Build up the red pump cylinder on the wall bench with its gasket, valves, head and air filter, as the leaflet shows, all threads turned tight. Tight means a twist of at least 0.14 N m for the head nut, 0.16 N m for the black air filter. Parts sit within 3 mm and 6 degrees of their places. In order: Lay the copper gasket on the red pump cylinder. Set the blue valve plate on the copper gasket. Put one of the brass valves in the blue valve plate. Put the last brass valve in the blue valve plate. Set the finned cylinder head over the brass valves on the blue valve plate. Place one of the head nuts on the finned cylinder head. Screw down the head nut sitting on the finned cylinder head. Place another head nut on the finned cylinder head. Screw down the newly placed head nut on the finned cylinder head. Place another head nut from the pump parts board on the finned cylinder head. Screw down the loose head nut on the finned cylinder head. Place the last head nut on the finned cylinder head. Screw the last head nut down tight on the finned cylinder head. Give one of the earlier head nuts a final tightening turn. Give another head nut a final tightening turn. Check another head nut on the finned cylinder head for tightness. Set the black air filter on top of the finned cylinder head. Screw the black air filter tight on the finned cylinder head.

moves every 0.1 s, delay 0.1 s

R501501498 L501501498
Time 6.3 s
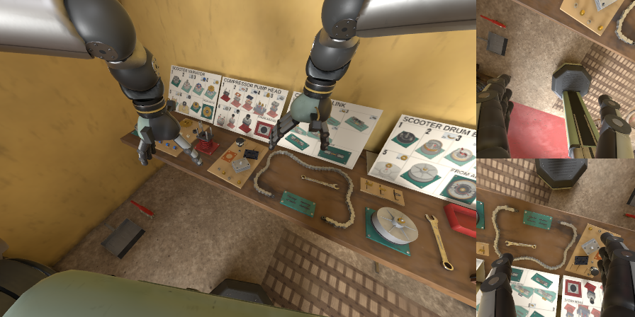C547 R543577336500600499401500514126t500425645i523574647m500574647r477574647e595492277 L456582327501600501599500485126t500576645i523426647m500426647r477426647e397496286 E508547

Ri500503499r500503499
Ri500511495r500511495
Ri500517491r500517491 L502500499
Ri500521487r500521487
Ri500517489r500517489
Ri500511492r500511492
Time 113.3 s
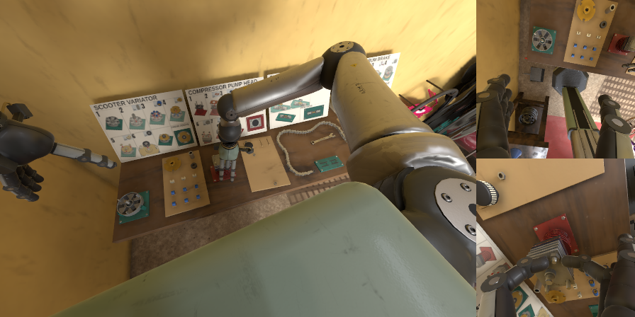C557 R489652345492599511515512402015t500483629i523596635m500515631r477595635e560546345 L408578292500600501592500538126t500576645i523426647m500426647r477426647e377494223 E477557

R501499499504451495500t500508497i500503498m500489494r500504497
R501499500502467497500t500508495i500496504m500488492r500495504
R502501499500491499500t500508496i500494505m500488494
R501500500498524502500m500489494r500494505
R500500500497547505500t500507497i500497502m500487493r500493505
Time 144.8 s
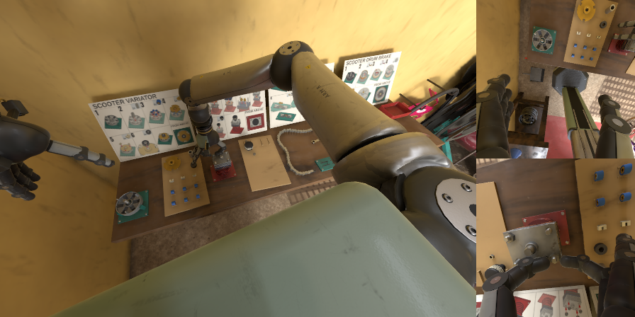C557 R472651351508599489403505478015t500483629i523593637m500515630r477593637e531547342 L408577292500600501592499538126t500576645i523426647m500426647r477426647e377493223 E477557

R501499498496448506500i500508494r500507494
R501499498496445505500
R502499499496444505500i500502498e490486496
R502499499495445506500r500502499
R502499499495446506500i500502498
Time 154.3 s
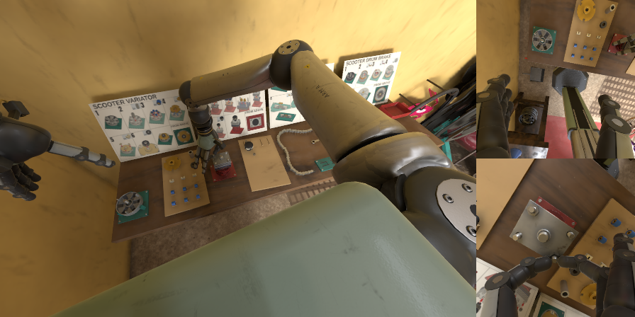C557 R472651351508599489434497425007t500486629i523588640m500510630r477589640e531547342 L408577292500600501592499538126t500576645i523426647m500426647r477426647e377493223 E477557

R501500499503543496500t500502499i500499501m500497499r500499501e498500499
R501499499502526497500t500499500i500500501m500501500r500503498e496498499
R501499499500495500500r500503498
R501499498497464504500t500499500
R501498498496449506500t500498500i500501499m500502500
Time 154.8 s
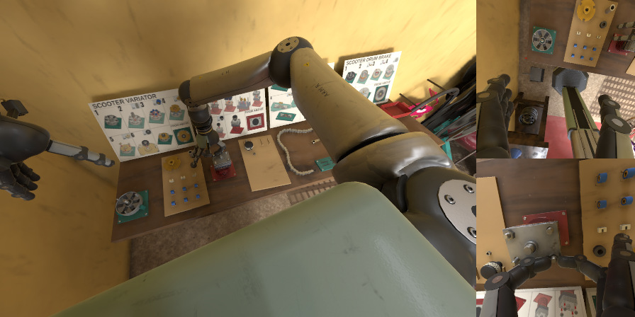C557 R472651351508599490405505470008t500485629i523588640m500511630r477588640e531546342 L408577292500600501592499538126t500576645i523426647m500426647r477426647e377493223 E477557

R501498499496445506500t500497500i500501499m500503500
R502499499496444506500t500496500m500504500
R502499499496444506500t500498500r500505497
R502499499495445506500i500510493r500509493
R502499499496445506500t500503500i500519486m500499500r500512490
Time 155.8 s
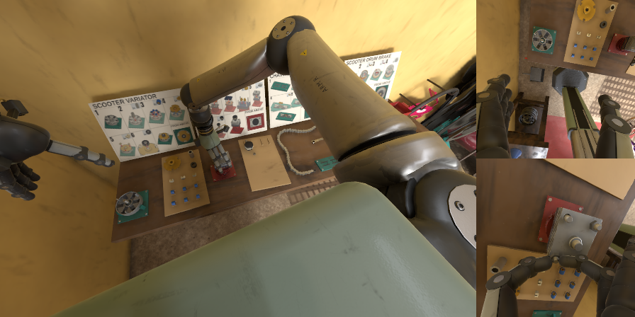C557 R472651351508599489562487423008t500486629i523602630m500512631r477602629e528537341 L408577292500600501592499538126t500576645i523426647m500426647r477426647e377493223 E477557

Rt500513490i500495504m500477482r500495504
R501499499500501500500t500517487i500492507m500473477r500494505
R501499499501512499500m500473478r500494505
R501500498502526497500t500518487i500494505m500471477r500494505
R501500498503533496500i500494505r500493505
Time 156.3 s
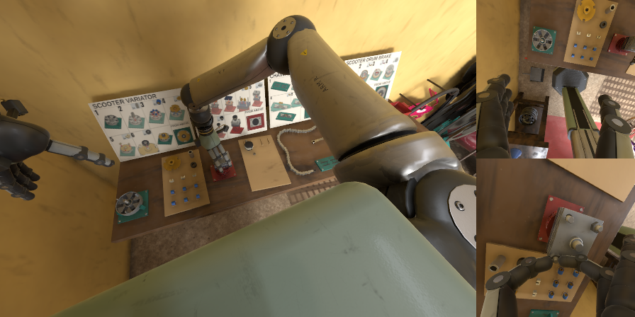C557 R472651351507599489558487420007t500487629i523596635m500511631r477597634e528537341 L408577292500600501592499538126t500576645i523426647m500426647r477426647e378493223 E477557

R501500498503536496500r500493504
R501500498502535497500r500493504
R501500498502532497500i500497502r500493504
R501500498502528497500i500497502r500493504
R501500498502525497500
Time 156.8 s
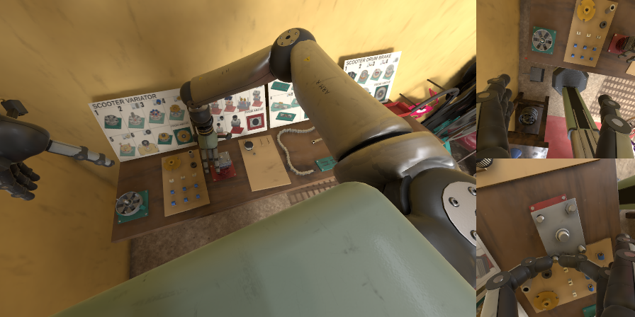C557 R472651351507599489500489401007t500487629i523590639m500511631r477587640e530543342 L408577292500600501592499538126t500576645i523426647m500426647r477426647e377493223 E477557

R501500498502521498500r500494503
R501500498501519498500r500495503
R501500498501518498500
R501500498501517498500
R501500498501516498500
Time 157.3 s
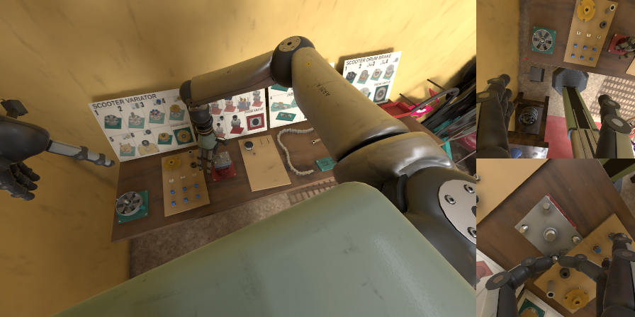C557 R472651351507599489460493408007t500486629i523587641m500511631r477579645e532546342 L408577292500600501592499538126t500576645i523426647m500426647r477426647e377493223 E477557

R501500498501516498500
R501500498501516498500
R501500498501517498500e496499500
R501500498501517498500e495495500
R501500498502516498500
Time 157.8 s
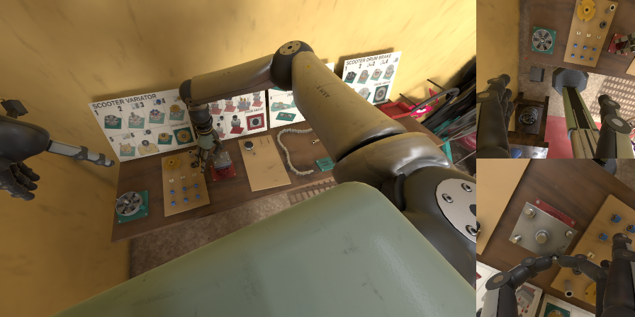C557 R472651351508599489434497425007t500486630i523587641m500511631r477578645e532548342 L408577292500600501592500538126t500576645i523426647m500426647r477426647e377493223 E477557

R501500498502516498500
R501500498501517499500
R501500498501517499500e498498499
R501500498501516498500e494494499
R501500498501517498500
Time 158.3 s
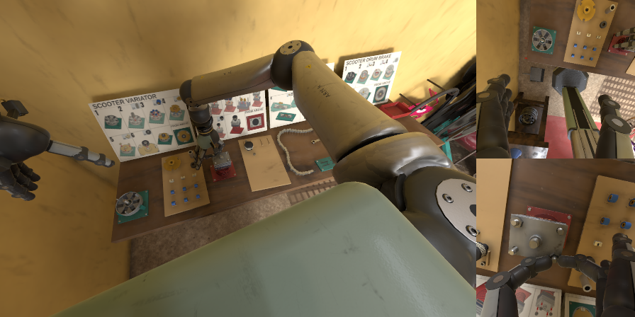C557 R472651351507599489414501449006t500486630i523587641m500510631r477578645e532547342 L408576292500600501592499538126t500576645i523426647m500426647r477426647e377493223 E477557

R501501498501517498500
R501501498501517498500
R501501498501516498500
R501500498501511499500
hold
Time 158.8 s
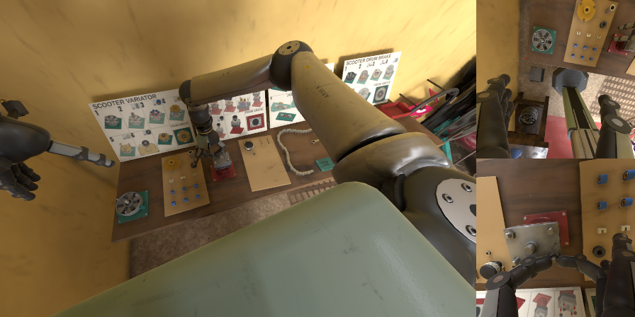C557 R472651351508599489403505478006t500486630i523587641m500510631r477578645e531548342 L408577292500600501592500538126t500576645i523426647m500426647r477426647e377493223 E477557

R501500498500501500500
hold
Rt500517488m500476482
Rt500508496m500489494
Rt500499500m500499500
Rm500501500
Rt500499500
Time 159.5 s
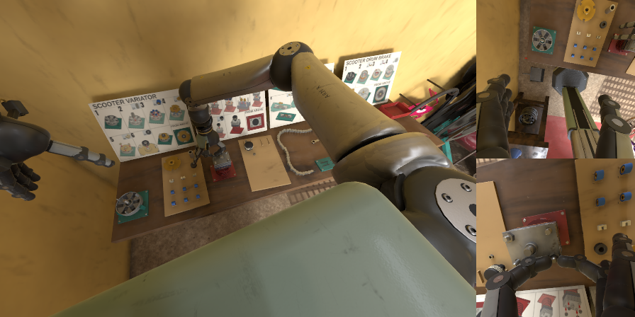C557 R472651351508599489402506482007t500486630i523587641m500510631r477578645e532548342 L408577292500600501592499538126t500576645i523426647m500426647r477426647e377493223 E477557

Rt500498500m500502500
Rt500497500m500503500
Rt500493500i500504498m500506500r500506497
Rt500495499i500508494m500506500r500514492
Rt500498499r500514492
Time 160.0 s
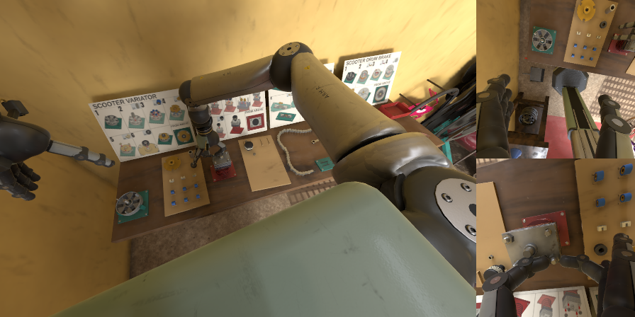C557 R472651351508599489402506482015t500481630i523590640m500514631r477581644e532549343 L408577292500600501592499538126t500576645i523426647m500426647r477426647e377493223 E477557

Ri500505496r500513491
Ri500512490r500512491
Rt500501500r500510492
Ri500510492
hold
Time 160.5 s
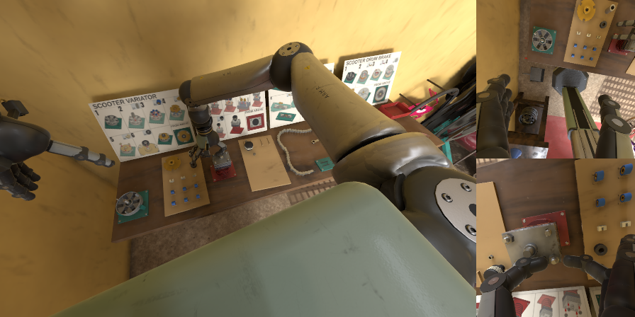C557 R472651351508599489402506482019t500480629i523598633m500518631r477600631e532549343 L408577292500600501592499538126t500576645i523426647m500426647r477426647e377493223 E477557

hold
R501498500r500501499
R501488499e497485499
R501476499500498500500e499473499
R504474500500491501500e500475498
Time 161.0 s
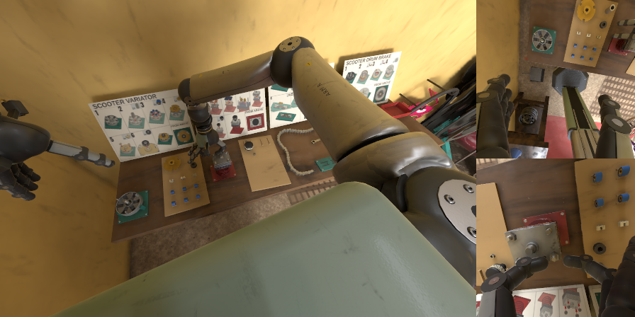C557 R472646351508599490402506480019t500481629i523602629m500518631r477602629e532543342 L408577292500600501592499538126t500576645i523426647m500426647r477426647e377493223 E477557

R509481502500482501500
R515490505501471501500
R520497508501461502500
R526503510500454502500
R533506513500451502500
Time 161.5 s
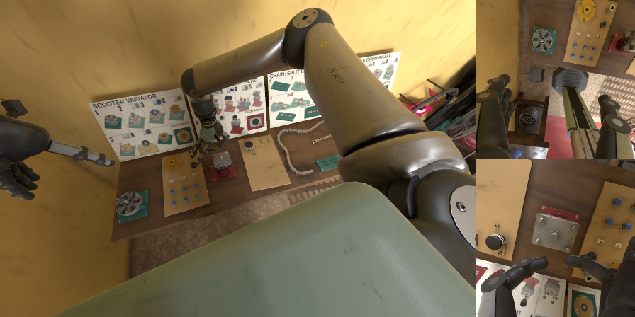C557 R478641354509599495424504436019t500481629i523602629m500518631r477602629e536535342 L408577292500600501592499538126t500576645i523426647m500426647r477426647e378493223 E477557

R538508515499450502500
R542509517499449502500e532497503
R543512517498449502500
R543513517498449502500
R539514516498450502500e529504500
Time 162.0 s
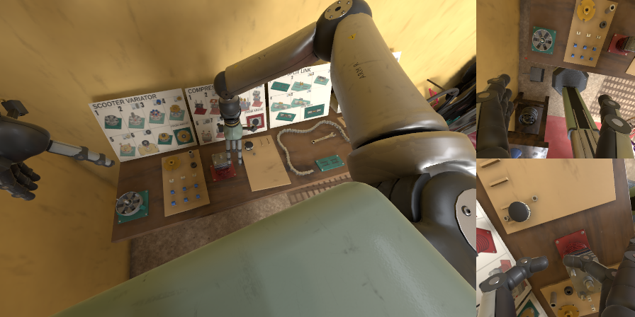C557 R499647363507600500507500400019t500481629i523602629m500518631r477602629e551532343 L408577292500600501592499538126t500576645i523426647m500426647r477426647e377493223 E477557

R537515515498451501500e525507500
R534517514498451500500e522516501
R529518512498450500500e525525501
R525521509497450499500e522533501
R521522508498450499500e517532500
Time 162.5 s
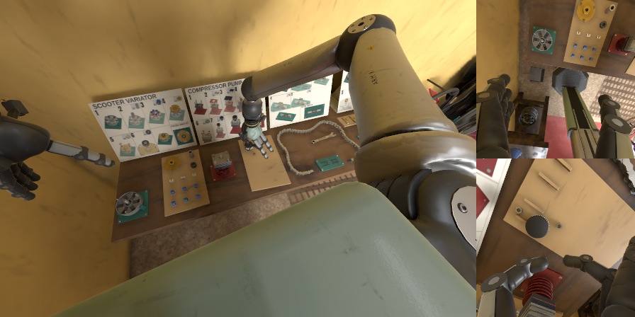C557 R518658371505600500589496455019t500481629i523602629m500518631r477602629e568542343 L408577292500600501592500538126t500576645i523426647m500426647r477426647e377493223 E477557

R515524505498455499500e508529500 Le501500502
R510527503499462499500e498522501 Le502502500
R505526501500474499500e494518501
R502522500500486499500e495520500
R501515499500494500500
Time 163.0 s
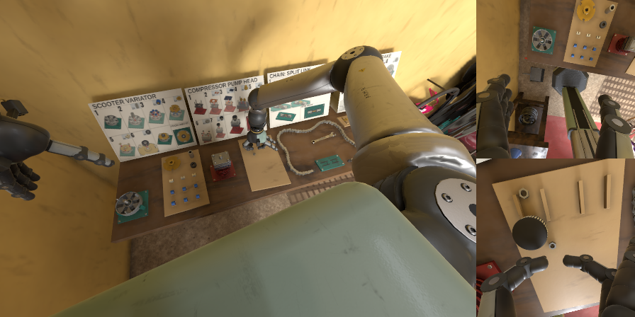C557 R523670373506600501599494511019t500481629i523602629m500518631r477602629e570551343 L408577292500600501592500538126t500576645i523426647m500426647r477426647e377493223 E477557

R501506499
hold
hold
R500499499
hold
hold
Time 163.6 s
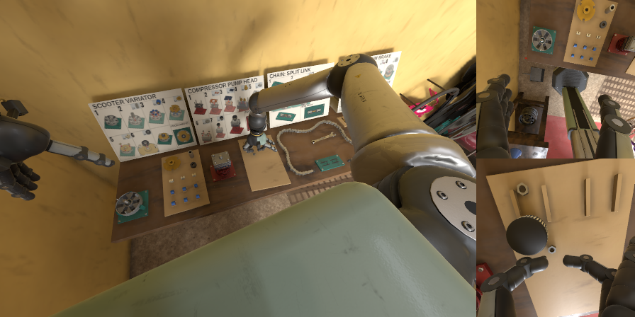C557 R523674373506600501599494514019t500481629i523602629m500518631r477602629e570555343 L408577292500600501592500538126t500576645i523426647m500426647r477426647e377493223 E477557

R499499499
hold
hold
R499505498500501500500 Le499496504
R499511498500502500500
R499513498
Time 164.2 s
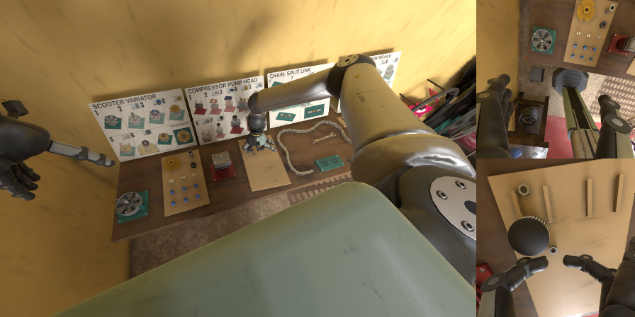C557 R522675373506600501599494514019t500481629i523602629m500518631r477602629e569556343 L408577292500600501592500538126t500576645i523426647m500426647r477426647e377493223 E477557

R500512499
R500510500
R501507499
R501503498
hold
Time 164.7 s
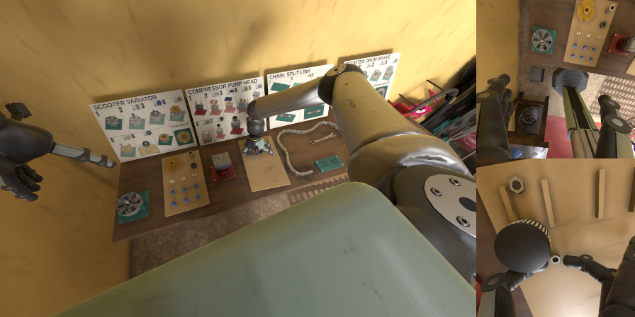C557 R522682373506600501599494512019t500481629i523602629m500518631r477602629e566560343 L408578292500600501592500538126t500576645i523426647m500426647r477426647e377493223 E477557

R500500499
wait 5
R501500499t500501500m500498500
Rt500504500m500495500
Rm500495500
Rt500504500m500495499
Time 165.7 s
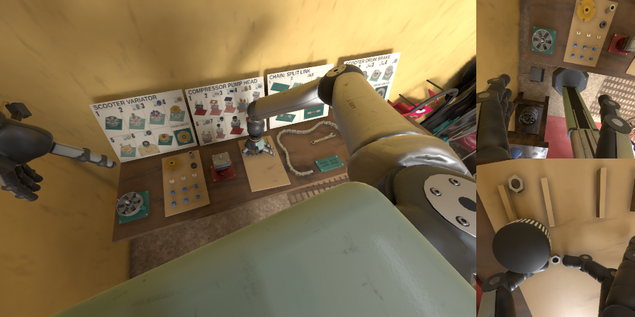C557 R522682373505600501599494513016t500482629i523602629m500516631r477602629e566561343 L408578292500600501592500538126t500576645i523426647m500426647r477426647e377493223 E477557

Rt500503501m500495500
Rt500498501m500498500
Rt500500499m500497498r500499501
R500501499t500502498i500496503m500494496r500496504
Ri500492506r500494505
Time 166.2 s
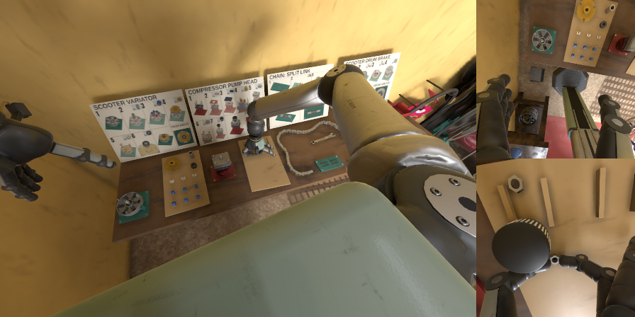C557 R522683373506600501599494512009t500484628i523602630m500511631r477602629e566561343 L408578292500600501592500538126t500576645i523426647m500426647r477426647e377493223 E477557

Rt500503499m500495498r500494505
Ri500494505m500496499r500494505
Ri500493504r500494505
Ri500493504r500493505
Ri500495503r500498502
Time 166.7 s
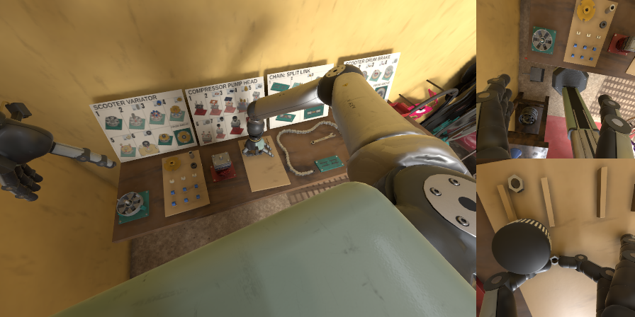C557 R522683373506600501599494512008t500485628i523592637m500511630r477594637e566561343 L408578292500600501592500538126t500576645i523426647m500426647r477426647e377493223 E477557

Ri500495503m500496498
R500498499r500498501
R500494499
R500488499t500503499i500496503m500495498
R500479499i500497502r500497502
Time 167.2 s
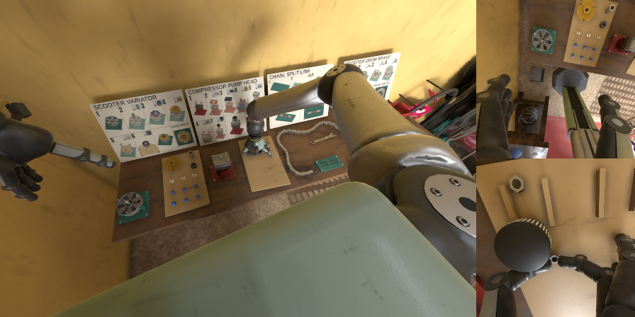C557 R522681373506600501599494513007t500485628i523587640m500510630r477590639e567559343 L408578292500600501592500538126t500576645i523426647m500426647r477426647e377493223 E477557

R498472498500499500500t500504499i500495503m500494498r500495503
R494469496500497500500i500494503r500494504
R489468493500496500500
R483470491500496500500t500504498i500496502m500494497r500496502
R477472488500496500500
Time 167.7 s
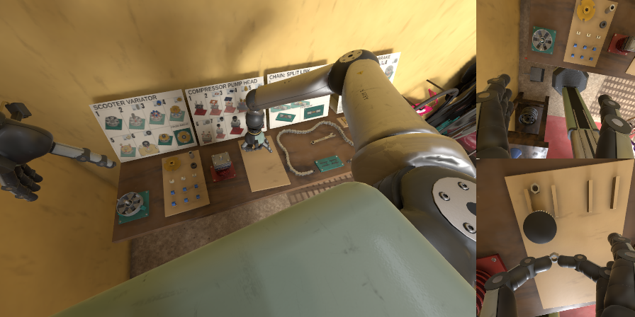C557 R519668372505600502599494516007t500486629i523581643m500510631r477585642e569552343 L408578292500600501592500538126t500576645i523426647m500426647r477426647e377493223 E477557

R470473484499496500500
R465475481499496500500i500498501r500498501
R462476479500496499500r500497501
R462477480500496499500
R465479481500495500500
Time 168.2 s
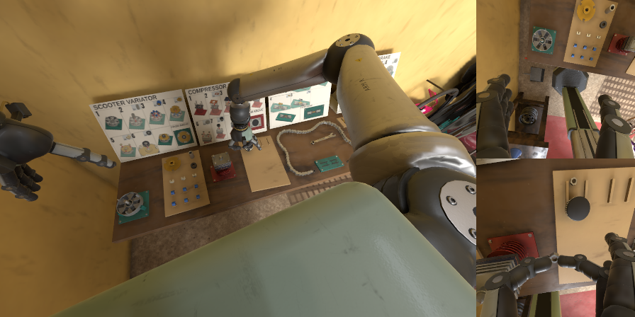C557 R503654363506600502597494523007t500486629i523578645m500510631r477581644e561545344 L408578292500600501592500538126t500576645i523426647m500426647r477426647e377493223 E477557

R469481484500495501500r500498501e473489499
R477485487500496500500
R484490490499497500500
R491499494
R496507497500499500500
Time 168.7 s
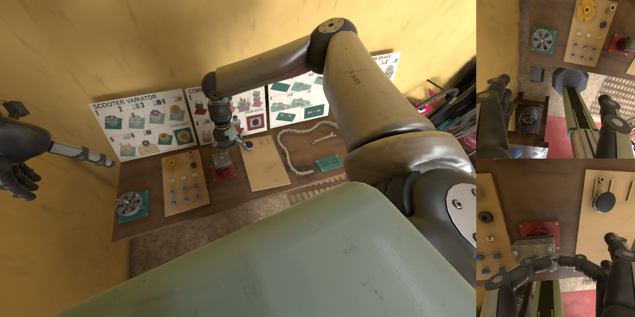C557 R488644356506600502595494531007t500486629i523578645m500510631r477578645e549539345 L408577292500600501592499538126t500576645i523426647m500426647r477426647e378493223 E477557

R499507499
hold
R501499499
hold
hold
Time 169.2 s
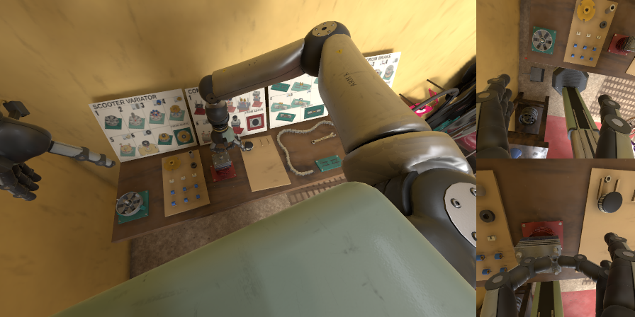C557 R486646355506600502595494532007t500486629i523578645m500510631r477578645e547541344 L408577292500600501592500538126t500576645i523426647m500426647r477426647e378493223 E477557

hold
hold
R502499500
hold
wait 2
R502500499499500501500
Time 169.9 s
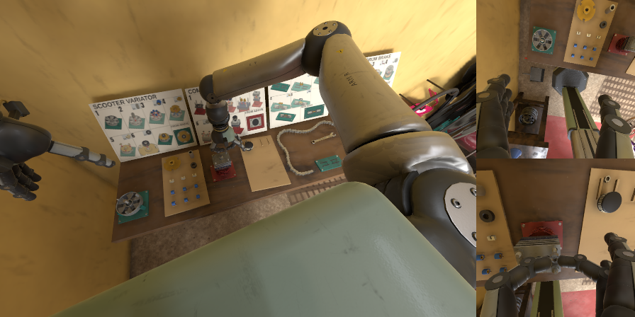C557 R486646355506600502595494532007t500486629i523578645m500510631r477578645e547540345 L408577292500600501592500538126t500576645i523426647m500426647r477426647e377493223 E477557

R502502499498500502500
R502504499499500503500
R502505499
R501504498
R501503498
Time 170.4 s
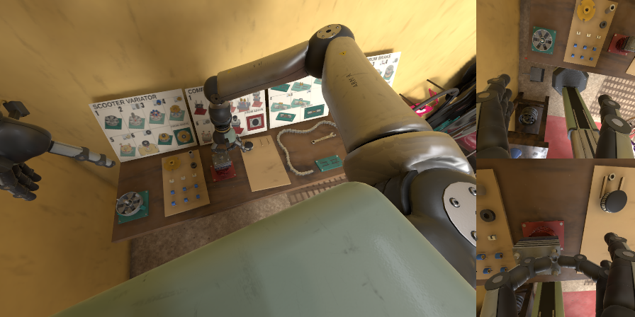C557 R487648355503600501595497532007t500486629i523578645m500510631r477578645e550542345 L408577292500600501592500538126t500576645i523426647m500426647r477426647e377493223 E477557

R501502499
R501502499
R501502499
R501503499
R501503499
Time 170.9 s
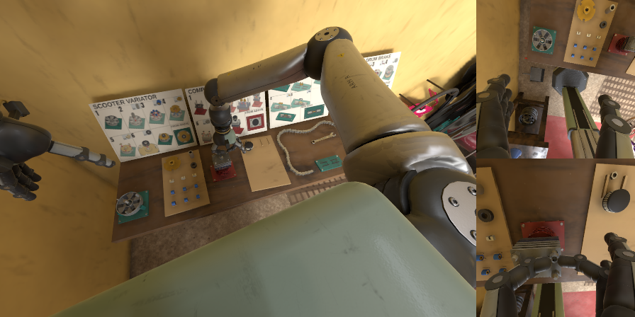C557 R487650355503600501595497532007t500486629i523578645m500510631r477578645e550543345 L408577292500600501592499538126t500576645i523426647m500426647r477426647e377493223 E477557

R501502499
R501501499
R501501499
R501499499
hold
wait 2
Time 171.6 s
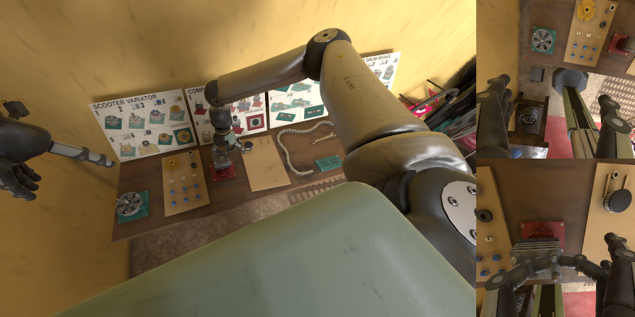C557 R487651355503600500595497532007t500486629i523578645m500510631r477578645e549543345 L408577292500600501592499538126t500576645i523426647m500426647r477426647e377493223 E477557

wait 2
R501499499499501500500
R501499499498509500500t500506496m500492495
R501500499498518500500m500491495
R501500499497528500500t500507496
R501500499496536500500
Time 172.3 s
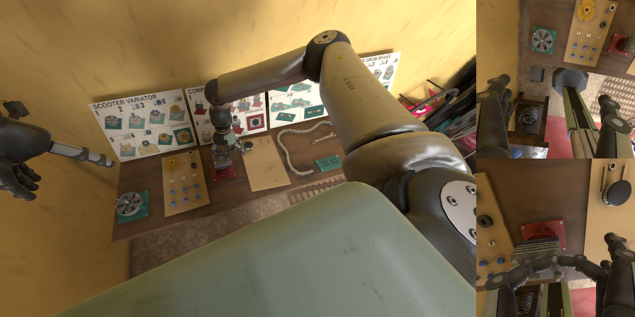C557 R487651355503600497599498514007t500486629i523578645m500510631r477578645e550546345 L408577292500600501592500538126t500576645i523426647m500426647r477426647e378493223 E477557

R501500499496544500500
R501500499496549498500e502508500
R501500499496551497500e500503500
R501500499497552496500e500503501
R501500499498553495500e499501500
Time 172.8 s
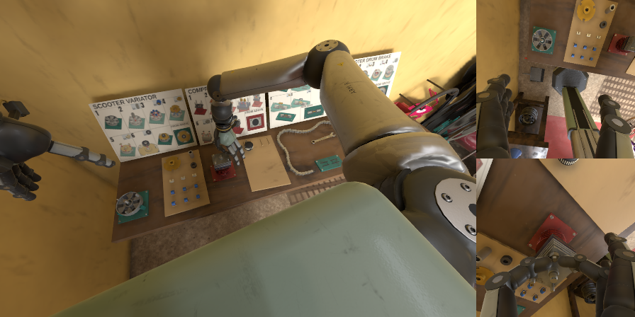C557 R486651355500599489580494441007t500486629i523578645m500510631r477578645e552549345 L408577292500600501592499538126t500576645i523426647m500426647r477426647e377493223 E477557

R502500498498553494500e498501501
R501500498499552493500e495499501
R501500498499550493500t500505497m500493496
R502500498499537495500t500502499m500497499
R502500497500519498500t500499500m500501500e498497500
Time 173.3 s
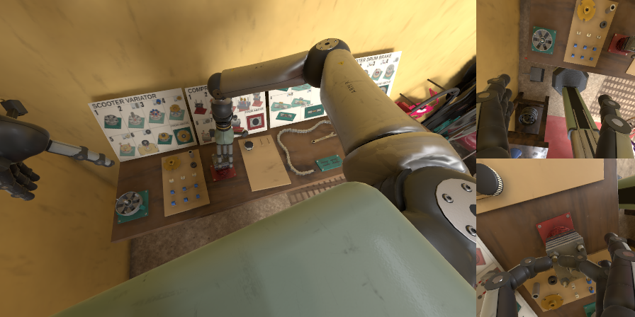C557 R486649355499599487494487401007t500486629i523578645m500510631r477578645e552548345 L408576292500600501592499538126t500576645i523426647m500426647r477426647e378493223 E477557

R502500497500488502500e495485501
R502499498500459505500t500499500m500502500
R501499498501447507500t500499500m500502500
R500499499501444508500t500497500m500504500
R501499499500445507500t500496499m500504500
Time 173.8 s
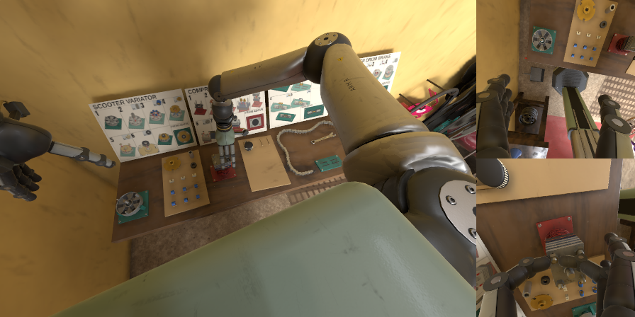C557 R486651355499599487528488405010t500484629i523578645m500512631r477578645e551545345 L408578292500600501592500538126t500576645i523426647m500426647r477426647e377493223 E477557

R501499500501445507500
R501499500501445507500t500499500i500509495m500503500r500509495
R502499500501445507500t500504500i500525484m500497499r500525484
R501499500500444507500t500507500m500495499e494493499
R501500500500448507500t500506500
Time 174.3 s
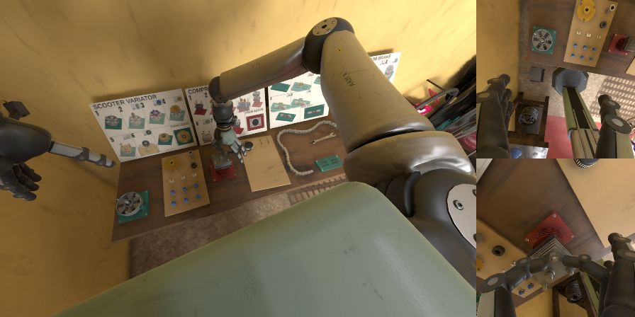C557 R487651355499599487597498476017t500481629i523587640m500516631r477587640e548538344 L408577292500600501592500538126t500576645i523426647m500426647r477426647e377493223 E477557

R501500500500460506500e498500500
R501500499500479503500t500500499i500501499m500498499r500501499e502506501
R501500499500511499500t500501498i500498502m500495497r500498502
R501500499500540495500i500496504r500496503
R501499498500553493500t500502499i500495504m500495498r500495504
